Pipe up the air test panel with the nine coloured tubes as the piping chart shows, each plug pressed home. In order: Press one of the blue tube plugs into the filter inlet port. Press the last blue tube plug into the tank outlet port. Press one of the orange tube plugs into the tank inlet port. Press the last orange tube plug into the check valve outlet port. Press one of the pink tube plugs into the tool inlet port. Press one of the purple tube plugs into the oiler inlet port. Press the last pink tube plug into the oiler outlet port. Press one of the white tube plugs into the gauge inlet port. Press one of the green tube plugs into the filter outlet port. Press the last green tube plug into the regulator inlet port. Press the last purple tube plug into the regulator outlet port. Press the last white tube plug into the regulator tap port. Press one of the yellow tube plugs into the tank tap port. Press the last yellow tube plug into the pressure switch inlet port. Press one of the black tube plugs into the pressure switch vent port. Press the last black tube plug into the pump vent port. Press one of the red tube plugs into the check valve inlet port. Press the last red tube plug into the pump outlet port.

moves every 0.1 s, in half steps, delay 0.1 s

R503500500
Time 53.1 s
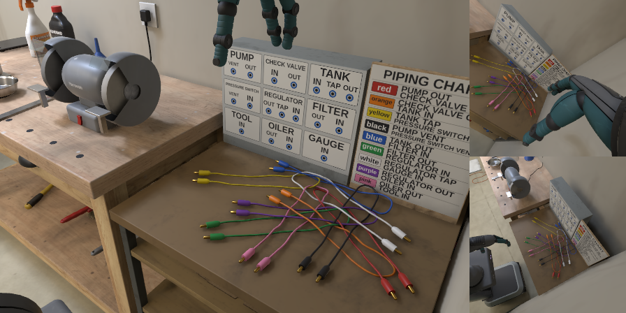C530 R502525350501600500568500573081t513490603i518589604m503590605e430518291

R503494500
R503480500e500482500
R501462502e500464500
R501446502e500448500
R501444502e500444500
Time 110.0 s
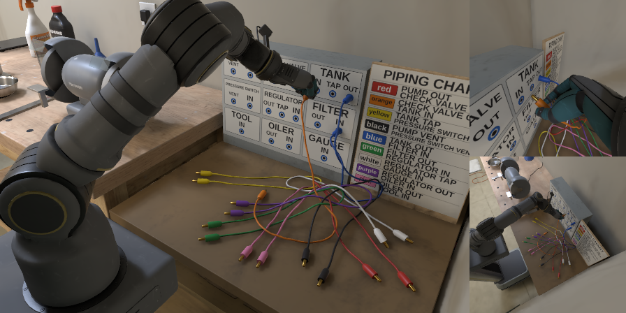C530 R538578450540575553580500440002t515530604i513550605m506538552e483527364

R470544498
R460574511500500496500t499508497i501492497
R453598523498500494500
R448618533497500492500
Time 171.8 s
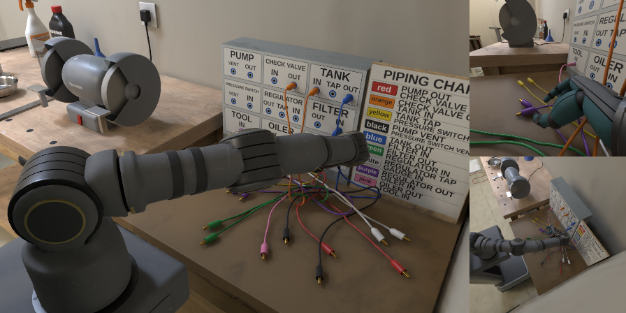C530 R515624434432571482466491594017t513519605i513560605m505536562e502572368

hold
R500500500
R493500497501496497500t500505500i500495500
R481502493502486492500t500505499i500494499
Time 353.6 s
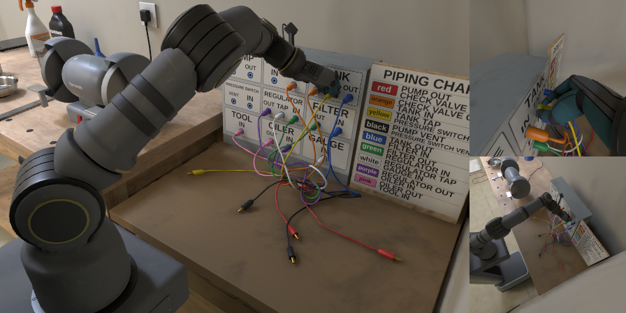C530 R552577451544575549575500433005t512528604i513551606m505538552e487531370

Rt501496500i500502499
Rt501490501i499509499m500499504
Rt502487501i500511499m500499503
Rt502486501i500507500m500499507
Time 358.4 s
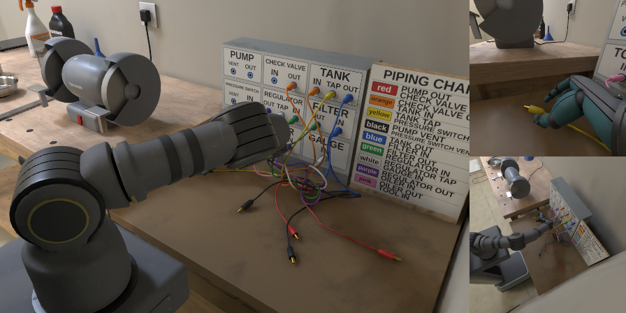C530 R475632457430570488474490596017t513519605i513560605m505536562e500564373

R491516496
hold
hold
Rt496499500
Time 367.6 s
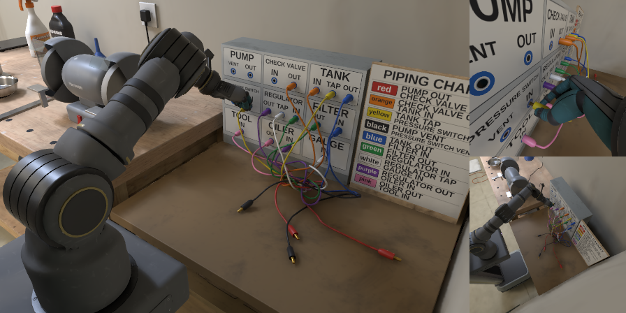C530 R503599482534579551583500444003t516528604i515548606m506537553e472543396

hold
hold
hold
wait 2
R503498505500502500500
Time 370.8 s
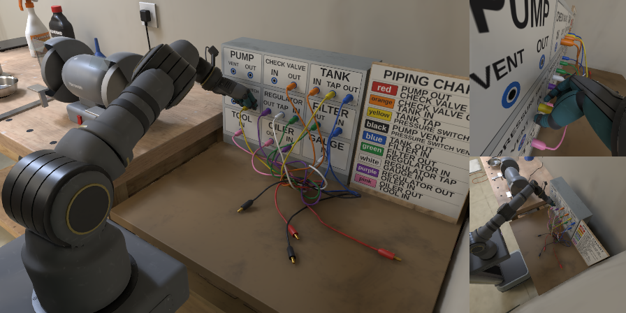C530 R505598486539579547577500436017t512519604i513560605m506536561e467550401

R473452465m500501501
R459450446t500501500
R446454425
R433464410
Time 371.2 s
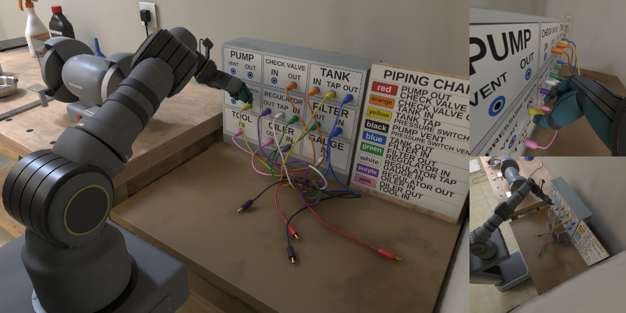C530 R500591480540578548577500436018t513518604i513560605m506537562e470539395

R430474405498502501500
R440484417e502446451
R457492440
R476496466
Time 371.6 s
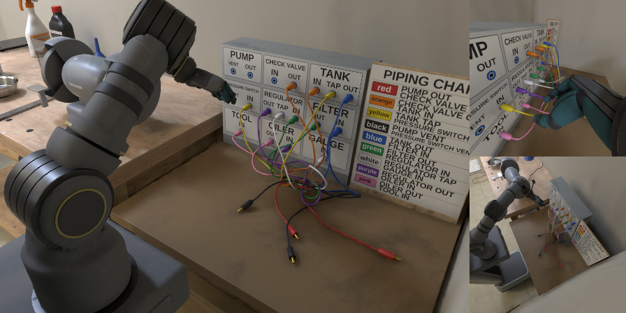C530 R489587465540578548577500436017t513519604i513560605m506537562e470528386

hold
hold
hold
hold
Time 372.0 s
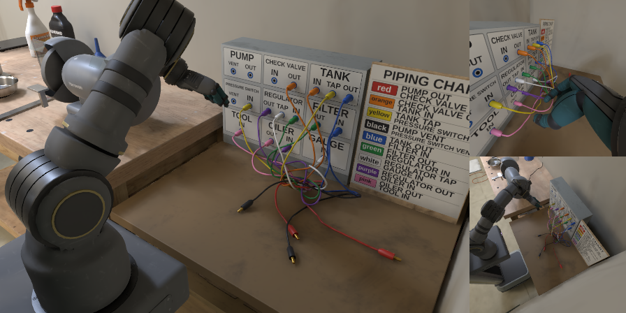C530 R487587462540579547576500435017t513519604i513560605m506537562e470527385

B500504500
B500515500
B500525500
B501526500
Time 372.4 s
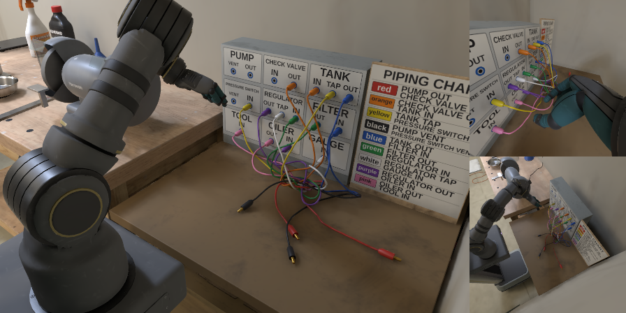C530 R483587465540579547576500435017t513519604i513560605m506537562e466527388

B501516500
hold
hold
hold
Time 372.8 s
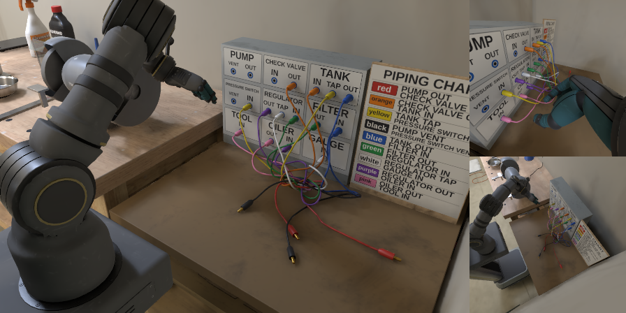C530 R480587468540579547576500435017t513519604i513560605m506537562e463527390

hold
hold
hold
R504502495500492500500
R508504490500480500500
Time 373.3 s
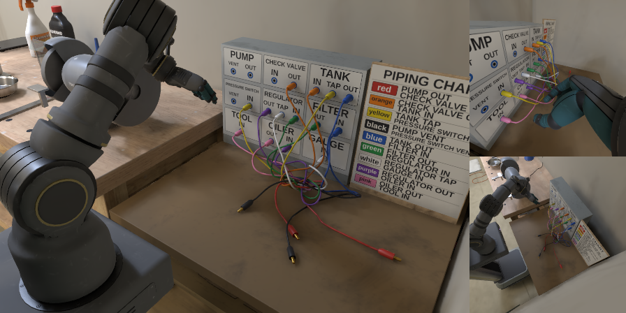C530 R480587468540579547576500435017t513519604i513560605m506537562e463527390

R516506480500462500500
R522510472502446499500
R527514464502432499500
R528516459502422499500
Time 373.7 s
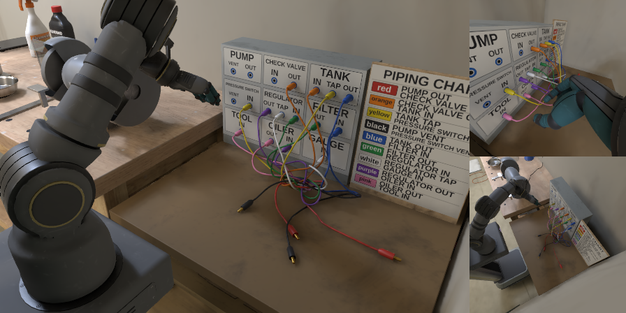C530 R482588465528578555589500454017t513519604i513560605m506537562e465520378

R529518456499418498500e487448385
R530518455499416498500e482460393
R532520456499414498500e487474404
R532520456500414500500e505492411
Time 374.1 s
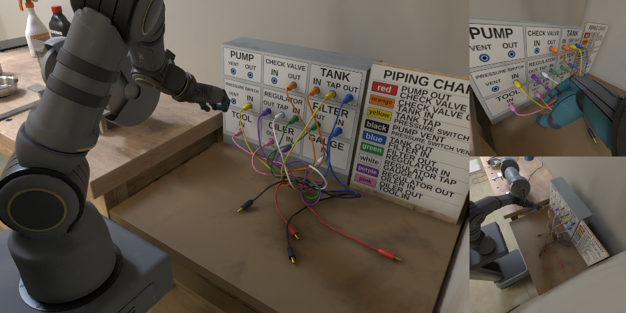C530 R486591458501578562600498500017t513519604i513560605m506537562e462512360

R530520455500414500500e539516412
R532520456501414502500
R534518457503414501500
R537518458504416500500
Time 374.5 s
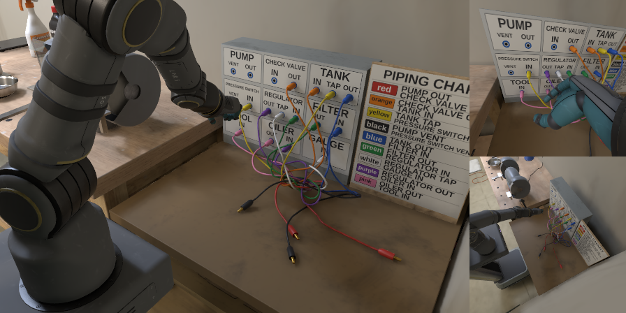C530 R490595451471578555587498549017t513519604i513560605m506537562e471516346

R540520455504416500500
R541522453504416500500
R542526450503414501500
R542528447503414501500
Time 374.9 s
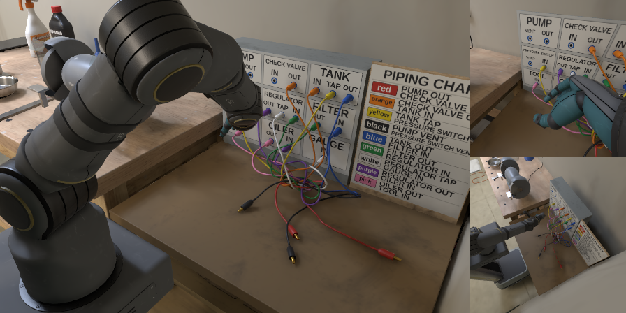C530 R495598443449578536553496585017t513519604i513560605m506537562e482527340

R541532446501414502500
R545536443501416502500
R548544446501418502500
R554554451502420503500
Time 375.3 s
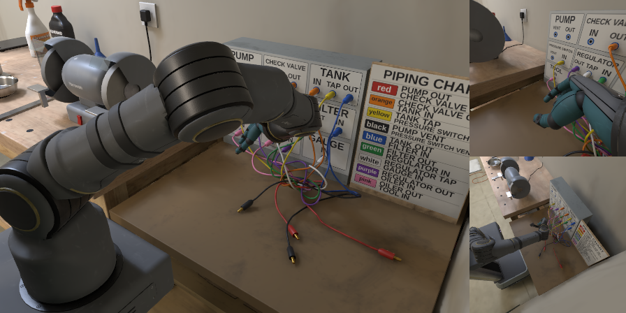C530 R502604432437577508506495600017t513519604i513560605m506537562e492541345

R557568466502428503500
R559576481501438502500
R549570495500454500500
R534554502498468501500
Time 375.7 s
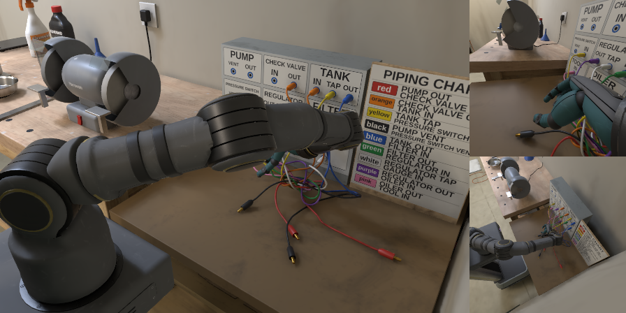C530 R512615425438577483466493594017t513519604i513560605m506537562e498561362

R518532503
R507514503500492500500
hold
R499500503
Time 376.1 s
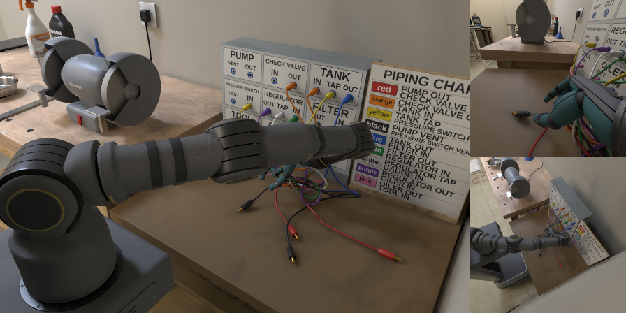C530 R516620425440576476456493590017t513519604i513560605m506537562e497569369

hold
hold
R492506498501498497500
R482512495503494493500
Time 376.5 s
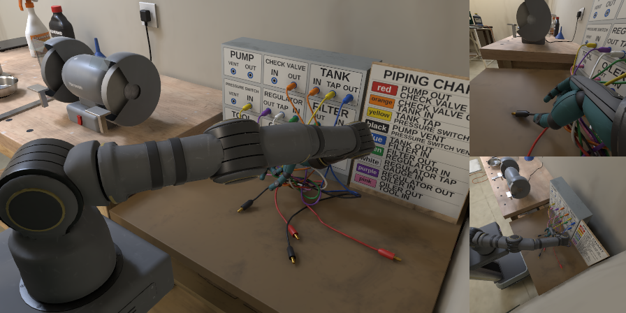C530 R516620426440576476456493590017t513519604i513560605m506537562e497568369

R464524487507486489500
R452532483512482485500
R449540483512480485500
R456540483510484486500
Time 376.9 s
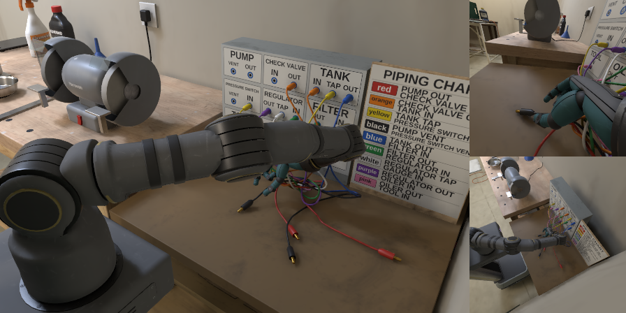C530 R510625424447581475449493586017t513519604i513560605m506537562e498562362

R469536489506488491500
R480530491
R490522495
R495516496
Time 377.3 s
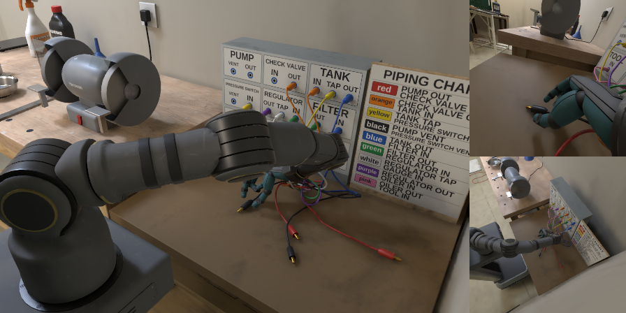C530 R505631422453585475443492582017t513519604i513560605m506537562e498562360

R499508498
R500504500
hold
hold
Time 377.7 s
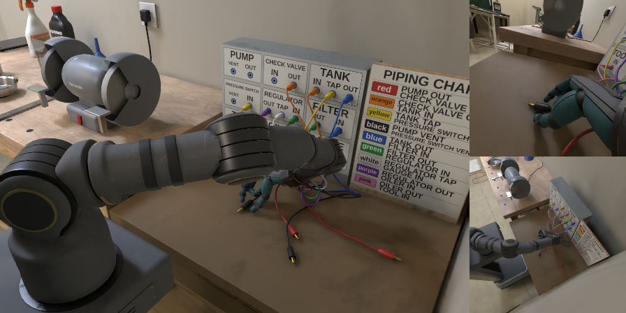C530 R505633421453585475443492582017t513519604i513560605m506537562e498562360

hold
Rt500505500i500495500
hold
Ri500495500
Rt500504500i500495500
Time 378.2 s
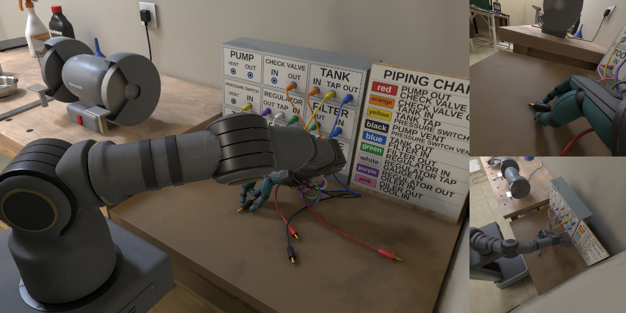C530 R505633421453585475443492582010t513523604i513556605m506537562e498562360

Rt500503500i500495500
Rt500503500i500495500
Rt500504500i501495500
Rt500504500i501494500
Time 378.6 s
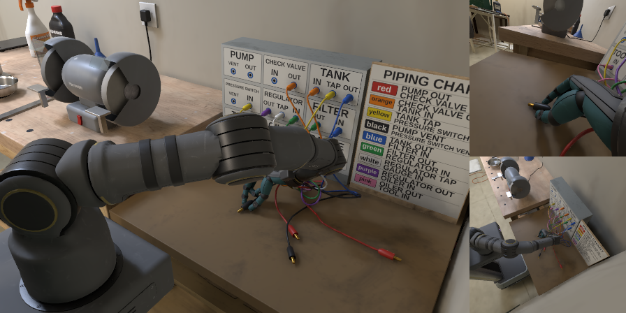C530 R504633421453585475443492582005t513526605i513551606m506537562e498562360

Rt500503499i501496499
Rt501511496i502489495m500500498
Rt502518493i503482492m500500497
Rt502520492i503481491
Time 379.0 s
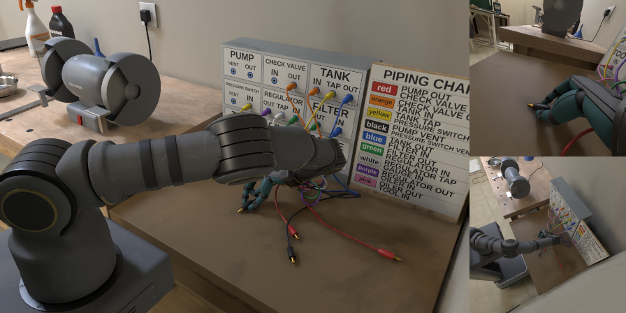C530 R505633421453585475443492582003t513527604i514549605m506537561e498562360

Rm500500497
Rm500500497
hold
Rt503518493m500500497
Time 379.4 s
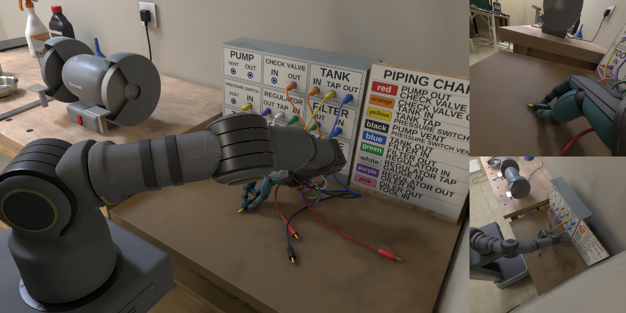C530 R505633421453585475443492582002t512528604i515549605m506537557e498562360

hold
hold
R500496500t504518493m500500498
R498492501
R491484501498506501500
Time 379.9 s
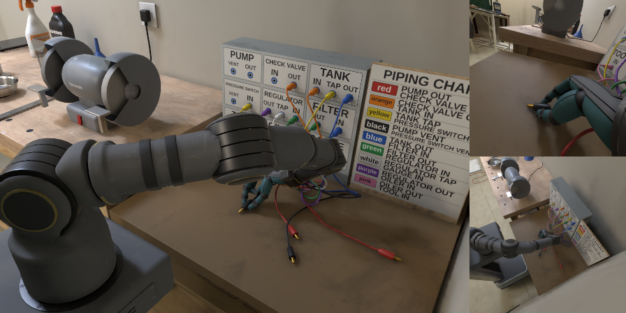C530 R504633421453585475443492582002t513528604i515549605m506537554e498562360

R479478504497514502500m500501498
R462476507496524505500
R443476515494534509500
R431478518492544510500
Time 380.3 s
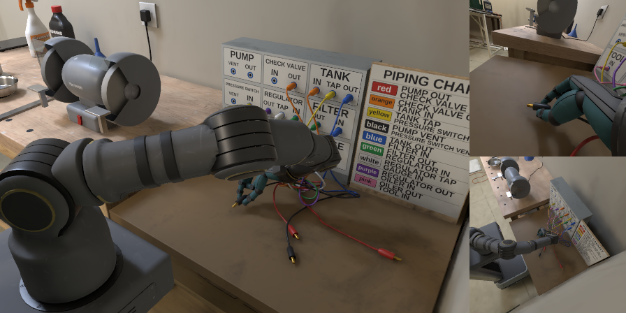C530 R499629423448583479453493588003t513528604i515549605m506538552e498556355

R424480522493550511500t505519493
R424480529493554511500
R427480539496558512500
R434478549498562511500
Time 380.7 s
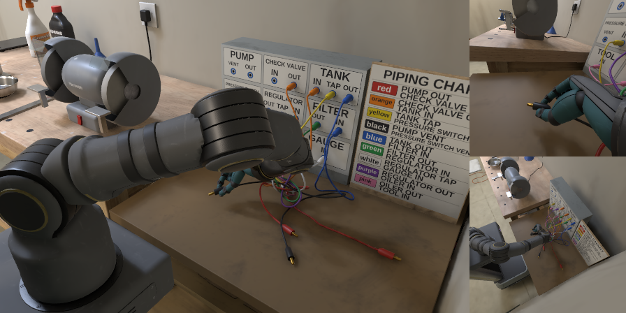C530 R486625428439579493482495598003t514528604i515549605m506538552e495548347

R438476556500566512500
R444474557502564511500
R449476554503560508500
R458480546502552506500
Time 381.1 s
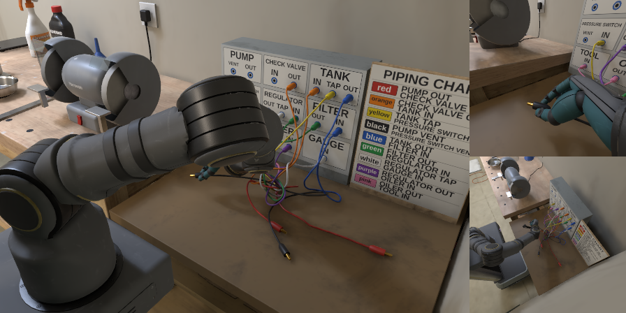C530 R476621438436575516519495598003t515528604i515549605m506538552e493543342

R468484535502540506500
R479490523502526503500
hold
R496498505
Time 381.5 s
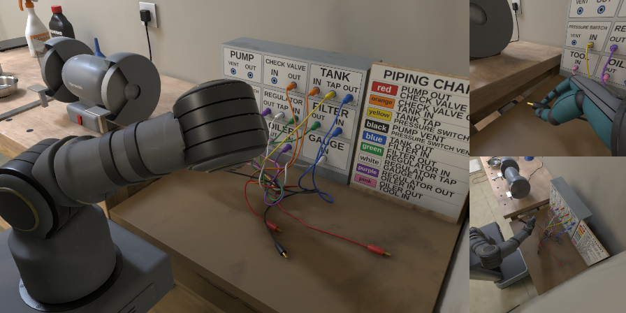C530 R471619443438573529537495593003t515528604i515549605m506538552e493544340

hold
hold
hold
R506490510498506501500
R513478525497514502500
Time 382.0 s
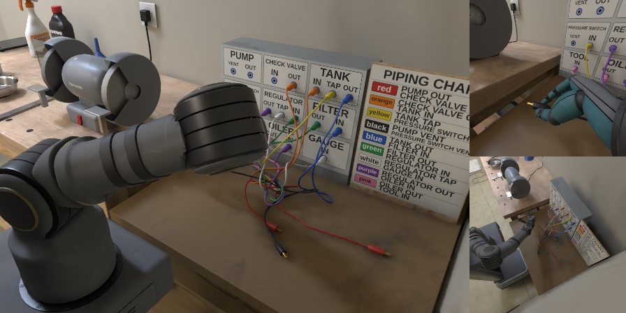C530 R471619443439573530538495592003t515528604i515549605m506538552e493544340

R524458546495528503500
R533444564492542503500
R537430581490556504500
R538426590490568506500
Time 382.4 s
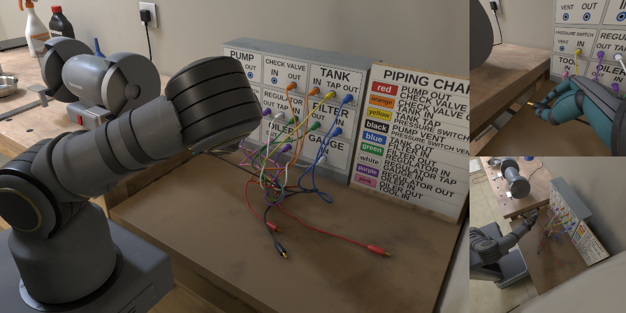C530 R476612451443573537553499585003t515528604i515549605m506538552e491539344

R531430590493576507500
R523438585493580507500
R513450572494582506500
R505460561495582508500
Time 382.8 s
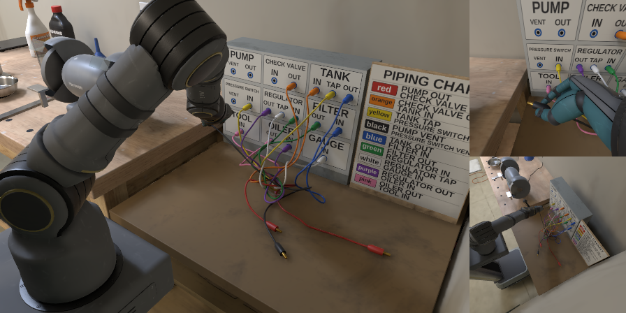C530 R481600468462574556587506550003t515528604i515549605m506538552e477523361

R501472547497582507500
R497480537498584508500
R495490529497584507500e482520576
R495496522498584508500e486530580
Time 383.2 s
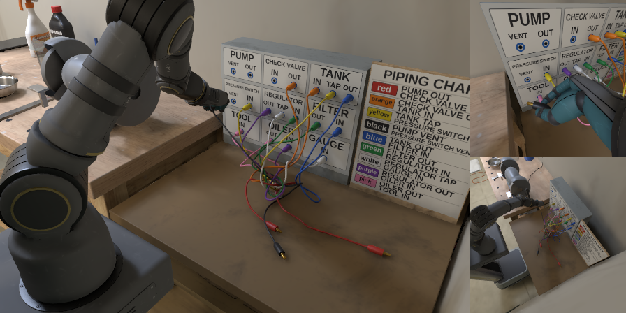C530 R482596476489573568599511504003t515528604i515549605m506538552e470521374

R497502518498582508500e487542584
R500508519500580507500e485548588
R508514523500572504500
R515518531500562504500
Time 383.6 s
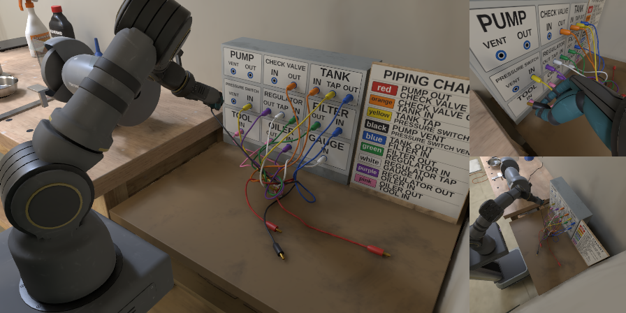C530 R483596479517573566590516459003t515528604i515549605m506538552e468528388

R525518536499546503500
R528516537501528502500
R526510531500514500500
R518504522
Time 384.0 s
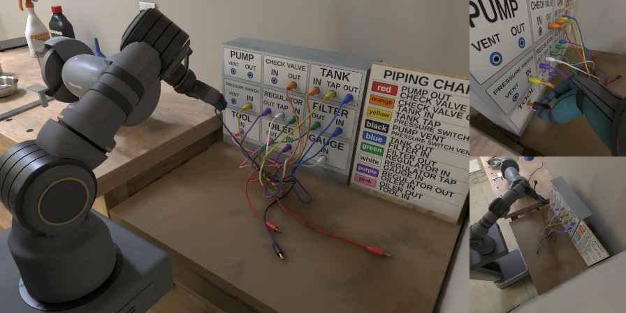C530 R487599485529573561579517441003t515528604i515549605m506538552e466537397

R510500512
R506498506
hold
hold
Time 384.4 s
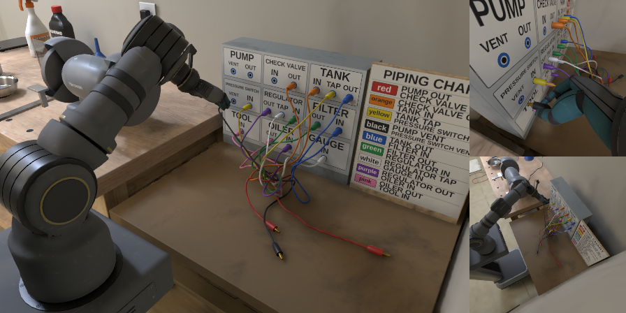C530 R489599487530573561579517441003t515528604i515549605m506538552e465539399

hold
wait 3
R500500500503506501500
R501500502507512503500
R502502503509518504500
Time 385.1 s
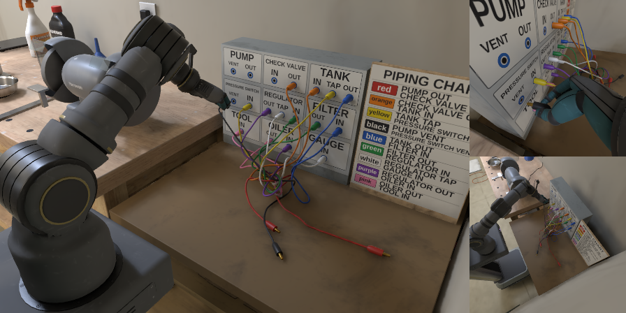C530 R489599487531573561578518440003t515528604i515549605m506538552e465539399

R502500503511518502500
hold
hold
hold
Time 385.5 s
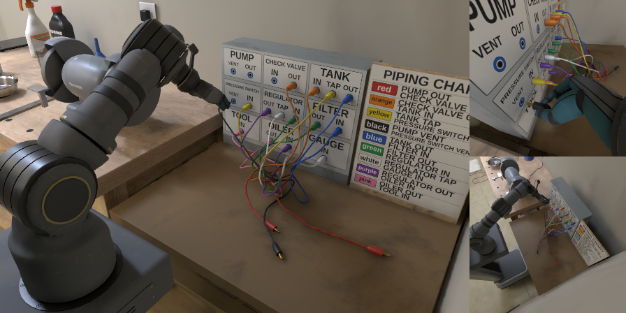C530 R489599488535570562572522434003t515528604i515549605m506538552e464541400

hold
hold
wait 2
R506500506502500499500
R512500511
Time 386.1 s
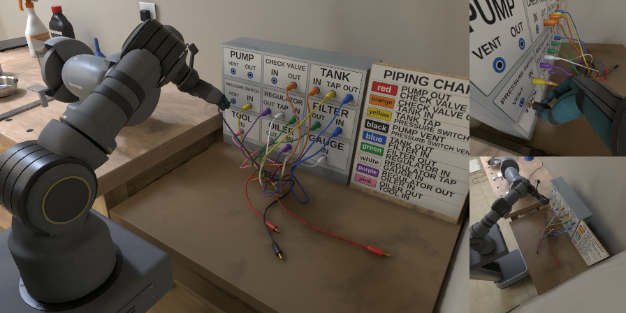C530 R489599488535570562572522434003t515528604i515549605m506538552e464541401

R513502513
R511502510502500499500
R509502506
hold
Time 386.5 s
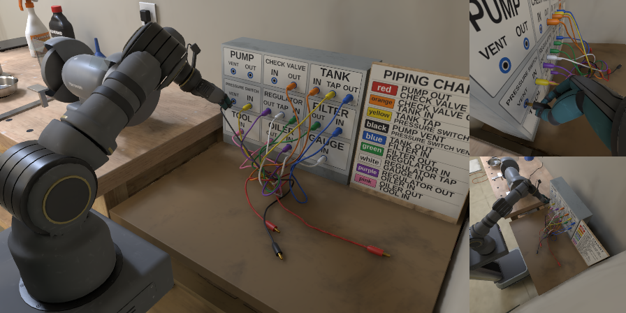C530 R491600490536569563572522434003t515528604i515549605m506538552e464542402

R506500506
R506498506
Rt504519492
R502498503
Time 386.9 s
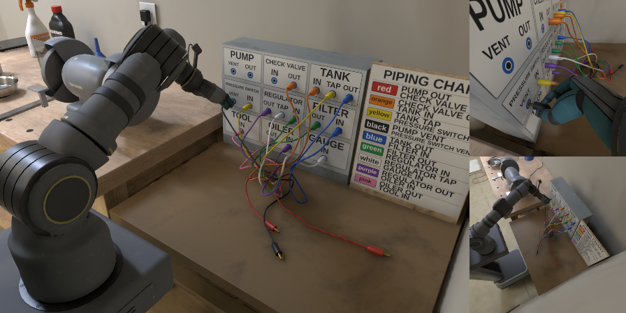C530 R491600490536569563572522435003t514528604i515549605m506538552e464543402

hold
hold
hold
R505496504500502500500t505522490i503476488
